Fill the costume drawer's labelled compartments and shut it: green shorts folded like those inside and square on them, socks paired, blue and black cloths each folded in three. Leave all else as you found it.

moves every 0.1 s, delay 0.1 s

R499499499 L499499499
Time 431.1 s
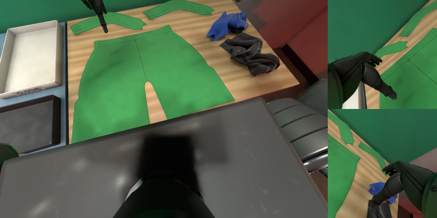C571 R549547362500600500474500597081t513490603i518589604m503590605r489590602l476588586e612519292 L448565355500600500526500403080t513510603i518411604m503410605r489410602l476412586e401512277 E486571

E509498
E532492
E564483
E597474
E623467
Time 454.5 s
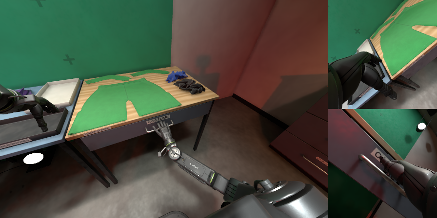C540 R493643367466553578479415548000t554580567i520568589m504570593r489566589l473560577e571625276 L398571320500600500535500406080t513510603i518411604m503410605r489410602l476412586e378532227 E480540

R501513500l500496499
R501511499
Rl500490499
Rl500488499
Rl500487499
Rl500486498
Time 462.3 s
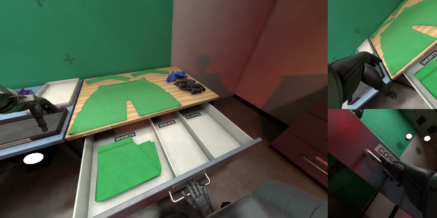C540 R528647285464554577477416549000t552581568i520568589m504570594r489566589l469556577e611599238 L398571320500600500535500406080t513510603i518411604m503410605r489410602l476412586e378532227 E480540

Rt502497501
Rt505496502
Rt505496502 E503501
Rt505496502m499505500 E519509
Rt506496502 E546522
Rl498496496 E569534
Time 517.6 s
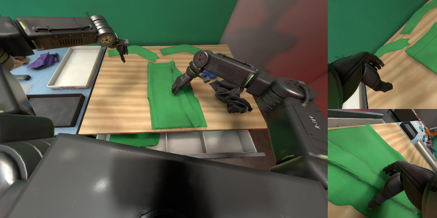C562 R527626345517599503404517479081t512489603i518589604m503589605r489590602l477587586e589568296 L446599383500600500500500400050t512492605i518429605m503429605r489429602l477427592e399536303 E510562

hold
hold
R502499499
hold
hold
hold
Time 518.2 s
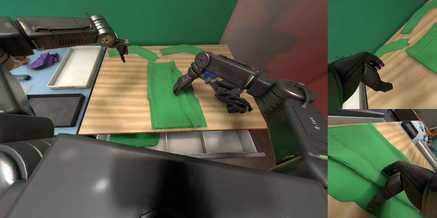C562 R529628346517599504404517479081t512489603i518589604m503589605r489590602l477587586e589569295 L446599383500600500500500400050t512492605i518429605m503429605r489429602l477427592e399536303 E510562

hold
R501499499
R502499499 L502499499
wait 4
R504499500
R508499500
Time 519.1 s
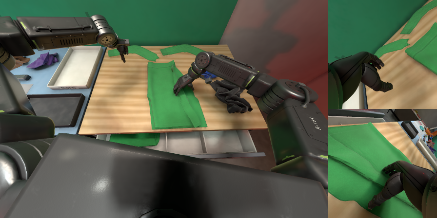C562 R529627346517598504404517479081t512489603i518589604m503589605r489590602l477587586e590569295 L447599383500600500500500400050t512492605i518429605m503429605r489429602l477427592e399535303 E510562

R511499501
R512500501
R512500501
R511499501
R511499501
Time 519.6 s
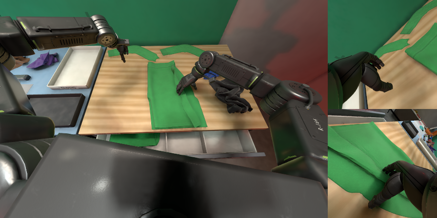C562 R534628347517599504404517479081t512489603i518589604m503590605r489590602l477587586e591569294 L447599383500600500500500400050t512492605i518429605m503429605r489429602l477427592e399535303 E510562

R512499501
R512499501e503496499
R512499501
R511499502
R511500501
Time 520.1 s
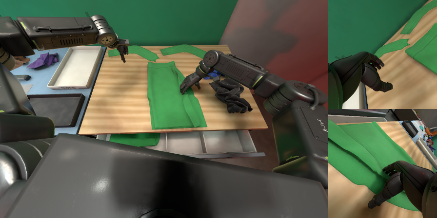C562 R539628348517599504404517479081t512489603i518589604m503590605r489590602l477587586e593568293 L447599383500600500500500400050t512492605i518429605m503429605r489429602l477427592e399536303 E510562

R512500501
R512500501e503496499
R512500501e502493501
R512499501e502493501
R512499501e502495500
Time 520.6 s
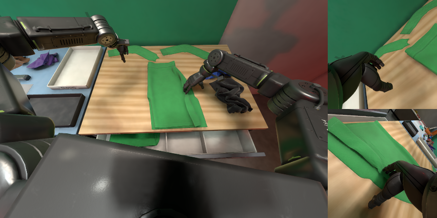C562 R544628349517599503404517479081t512489603i518589604m503590605r489590602l477587586e595567292 L447599383500600500500500400050t512492605i518429605m503429605r489429602l477427592e399536303 E510562

R511499501
R511500501m500499501
R512500501
R512500501
R511498501
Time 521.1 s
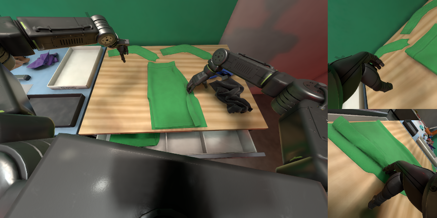C562 R549628350517599504404517479081t512489603i518589604m503589606r489590602l477587586e596565292 L447599383500600500500500400050t512492605i518429605m503429605r489429602l477427592e399536303 E510562

R509492501e502491500
R508485501e503487500
R507480501e503484501
R507479500e503483501 L500499498
R507479500e503480501
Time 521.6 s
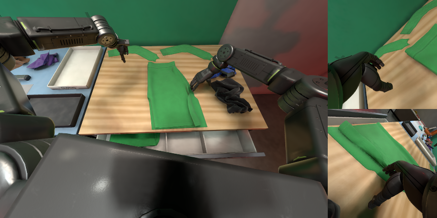C562 R553623351517599504404517479081t512489603i518589604m503589606r489590602l477587586e598562291 L447599383500600500500500400050t512492605i518429605m503429605r489429602l477427592e399536303 E510562

R507478500e503480500
R507478501e501481501
R507479501e501485500
R505486500e499491502
hold
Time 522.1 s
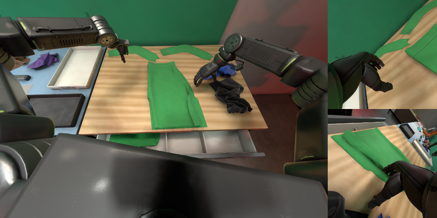C562 R556614352517599504404517479081t512489603i518589604m503589606r489590602l477587586e600553291 L447599382500600500500500400050t512492605i518429605m503429605r489429602l477427592e399536303 E510562

hold
hold
hold
R493501483500502500500
R485502469500503500500
R480503458501503500500
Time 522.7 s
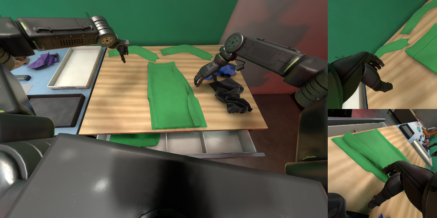C562 R555613349517598503404517480081t512489603i518589604m503589606r489590602l477587586e601552290 L447600382500600500500500400050t512492605i518429605m503429605r489429602l477427592e399536303 E510562

R479503456500503500500e517496485
R479504456500503501500e515494486
R479504457499503501500e513495487
R479503456499503501500
R479503456500504500500
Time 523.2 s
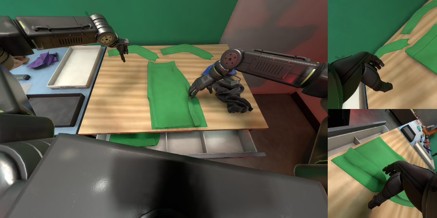C562 R546614330517598503403518485081t512489603i518589604m503589606r489590602l477587586e609549283 L447598383500600500500500400050t512492605i518429605m503429605r489429602l477427592e399535303 E510562

R479503456500504500500
R481504459
R487508472499502501500
R494512486
R498514496
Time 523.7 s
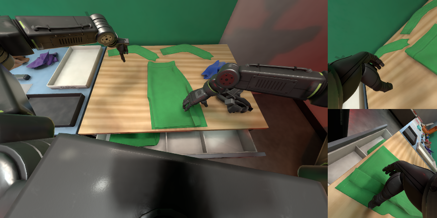C562 R538616313518598502402518489081t512489603i518589604m503589606r489590602l477587586e613549279 L447598383500600500500500400050t512492605i518429605m503429605r489429602l477427592e399535303 E510562

R500515499
R500515499
R500515498
R500515499e496504504
R501514499e498504502
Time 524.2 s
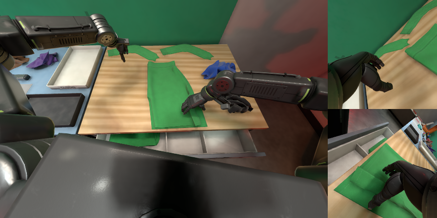C562 R538624313517599501402517489081t512489603i518589604m503589606r489590602l477587586e612552280 L447598383500600500500500400050t512492605i518429605m503429605r489429602l477427592e399535303 E510562

R505509500
R509504500
R511500500
R512500500
R512500500
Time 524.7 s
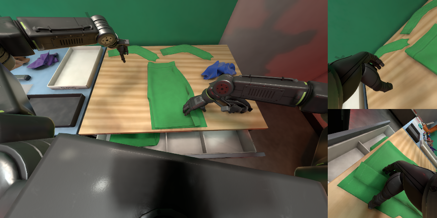C562 R541627313517599502402517489081t512489603i518589604m503589606r489590602l477587586e613554279 L447599383500600500500500400050t512492605i518429605m503429605r489429602l477427592e399536303 E510562

R512500500
R512499500
R512499500
R508499500
hold
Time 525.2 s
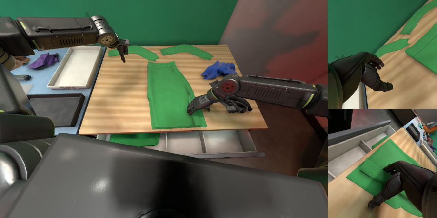C562 R546627314517599502402517489081t512489603i518589604m503589606r489590602l477587586e616554276 L447599383500600500500500400050t512492605i518429605m503429605r489429602l477427592e399536303 E510562

hold
hold
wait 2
R504500499
R509500500
R512500500
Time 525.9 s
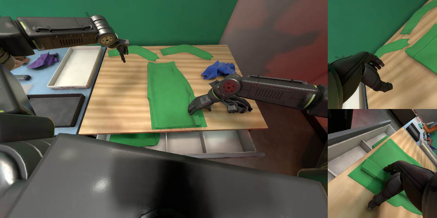C562 R547628314517599502402517489081t512489603i518589604m503589606r489590602l477587586e616554275 L447599383500600500500500400050t512492605i518429605m503429605r489429602l477427592e399536303 E510562

R512499500
R512499500
R512499501
R512500501
R512500500
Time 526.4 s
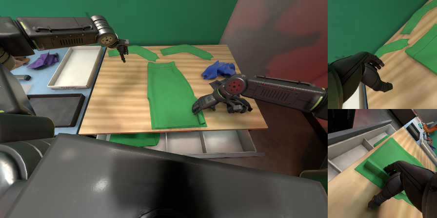C562 R552627314517599502402517489081t512489603i518589604m503589606r489590602l477587586e618554272 L447599383500600500500500400050t512492605i518429605m503429605r489429602l477427592e399536303 E510562

R512499500
R512499500
R512499500e502496497
R512500500
R512500500
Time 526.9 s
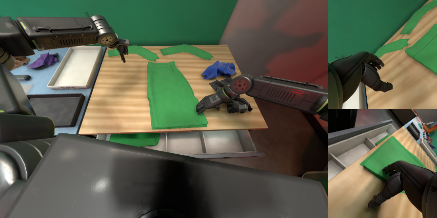C562 R558627315517599502402517489081t512489603i518589604m503589606r489590602l477587586e620554269 L447599383500600500500500400050t512492605i518429605m503429605r489429602l477427592e399536303 E510562

R512500500
R512499500
R511498501
R511495501
R510490500
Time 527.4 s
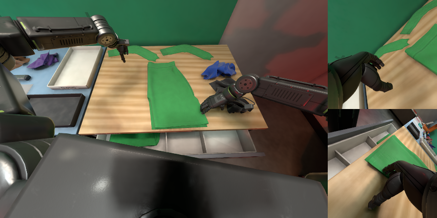C562 R564627316517599502402517489081t512489603i518589604m503589606r489590602l477587586e621553266 L447599383500600500500500400050t512492605i518429605m503429605r489429602l477427592e399536303 E510562

R510487500
R510485500
R507480500
R503473499
R500469499
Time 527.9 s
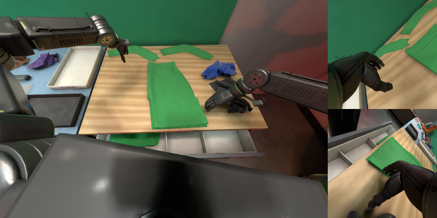C562 R568620316517599502402517489081t512489603i518589604m503589606r489590602l477587586e623551263 L447599383500600500500500400050t512492605i518429605m503429605r489429602l477427592e399536303 E510562

R500468499
R500468499
R500470499e500488499
R500479499
hold
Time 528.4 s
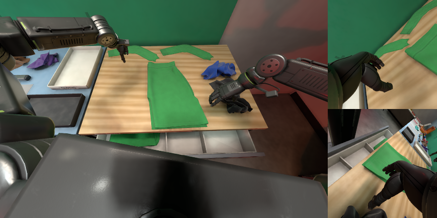C562 R568607316517599502402517490081t512489603i518589604m503589606r489590602l477587586e624547261 L447599383500600500500500400050t512492605i518429605m503429605r489429602l477427592e399536303 E510562

R500497499
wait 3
R499500499
hold
R499500499
hold
hold
E499491
E497468
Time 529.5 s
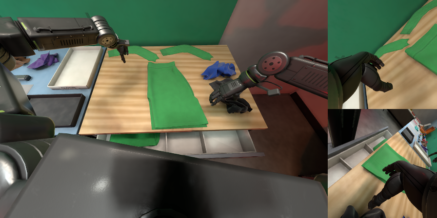C562 R567606316517599502402517489081t512489603i518589604m503589606r489590602l477587586e624546261 L447599383500600500500500400050t512492605i518429605m503429605r489429602l477427592e399536303 E510562

E494441
E493425
E493432
E495456
hold
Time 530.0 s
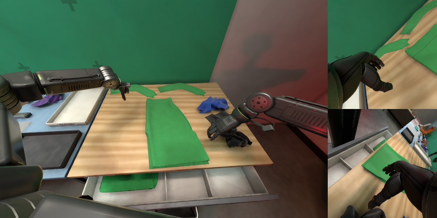C545 R565611314517599502402517487081t512489603i518589604m503589606r489590602l477587586e623551260 L443605377500600500503500400050t512492605i518429605m503429605r489429602l477427592e397541296 E508545

hold
hold
hold
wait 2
R500496507501507500500t500504501i500496501m500497499r500495500l500497502 L507497502t500497500i500503500m500503500r500503500l500503500
R499494516502515501500t500510501i500491501m500491499r500489500l500492504 L514495505500499500500t501492499i500504500m500502500
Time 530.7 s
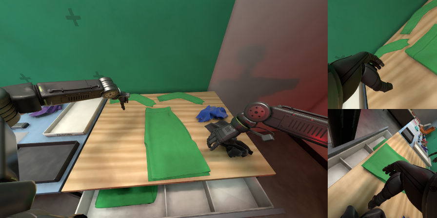C542 R565612314517599502402517487081t512489603i518589604m503589606r489590602l477587586e623552260 L442606376500600500503500400050t512492605i518429605m503429605r489429602l477427592e396542295 E508542

R500492521502520501500t500513501i500488501m500489500r500487500l500490505 L519494508t500498500i500502500
R500492522502521501500t500513500i500488500m500488500r500487500l500490504 L520493508t500492499i500505500m500503500
R500491522502521501500t500512500i500489500m500488500r500489500l500491502 L520493508t500502500i500499500m500501500
R500491521502522501500t500506500i500498500m500498500r500496500l500497501 L519493507i500499500
R500491521502522501500t501519498i500491499m500495499r500496500l500497500e497493505 L519493507
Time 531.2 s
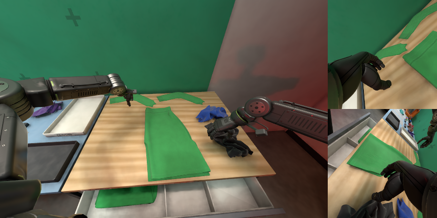C542 R564608323516599499403516517052t512507604i517571606m503572605r489571602l477572592e622551262 L450603380500600500504500400041t513486604i518433605m503432605r489431602l477430592e402541300 E508542

R500491521502521501500t500502500i500497500m500496500 L519494507500499500500
R500491522502521501500t501512499i500493500m500494500 L519494508e519495511
R500491522503521501500t500494500i500501500m500498500 L519493508
R500492522503521501500t500495500 L519493508
R500492521503521501500m500501500 L519493507
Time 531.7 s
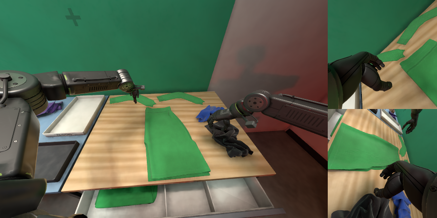C542 R564605334514599497414513550039t513516604i517566605m503568605r489569602l477570592e621548264 L459600384500600500505500400044t513489604i518432605m503432605r489431602l477430592e410539305 E508542

R499491521502522501500 L519493507
R499491521502522501500 L519493508501499500500
R500491521502521501500 L519493508
R500491522503521501500e491491512 L520493508
R500491522502521501500e490491513 L519493507
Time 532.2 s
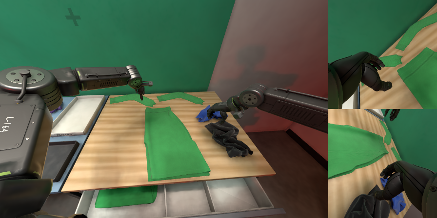C542 R564601344511599495436510576044t513511604i517568605m503568605r489569602l477570592e618546268 L468597388500600500506500400044t513489604i518432605m503432605r489431602l477430592e418538309 E508542

R499491521502521501500e489492514 L519493507
R500491521502521501500e489492513 L519493508500499500500
R500492521503521501500 L519494508
R500492521503522501500 L519494508
R499491521502522501500 L519493507
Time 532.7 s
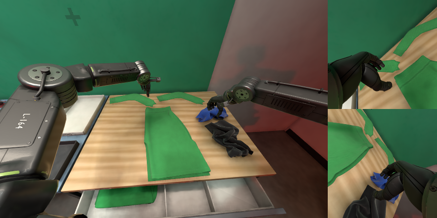C542 R564597354507600495464507593044t513511604i517568605m503568605r489569602l477570592e614542273 L477594392500600500507500400044t513489604i518432605m503432605r489431602l477430592e427538312 E508542

R499491521502522501500 L519493507
R499491521502521501500 L519493507e525500505
R499491521502521500500 L519493507
R500491521502521500500 L519493508501499500500
R500491521503521501500 L519493508
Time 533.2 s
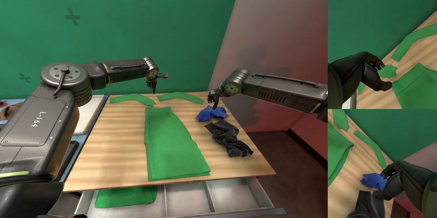C542 R564593364504600496498505600044t513511604i517568605m503568605r489569602l477570592e607539280 L486592396500600500507500400044t513489604i518432605m503432605r489431602l477430592e437538314 E508542

R499491521503521501500 L519494507
R499491521502521501500e476494518 L519494507
R499491521502522501500 L518493507500499499500
R500491521502522500500 L518493507
R500492521502521500500 L518493507
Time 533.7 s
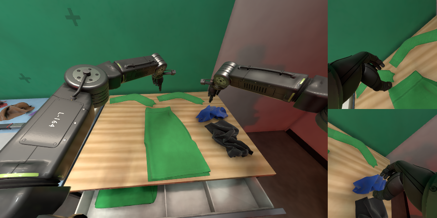C542 R564590375501600498531502595044t513511604i517568605m503568605r489569602l477570592e597537288 L494589400500600500508500400044t513489604i518432605m503432605r489431602l477430592e449540316 E508542

R500492521502521500500 L519493508
R499492520502520501500 L518493507
R499494513502514500500 L512496503
hold
hold
